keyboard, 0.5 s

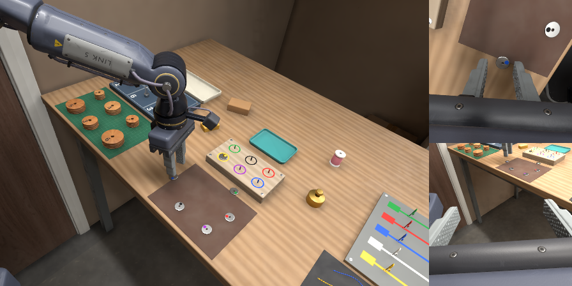R -18 389 -79, -10 26 96, 99 -2 11, 110. L -31 492 435, 10 99 -8, -42 -3 -91, 33. Camera 536, 8 69 72, 99 -12 0

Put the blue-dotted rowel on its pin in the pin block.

L> a4 f12 s2 e6 l1
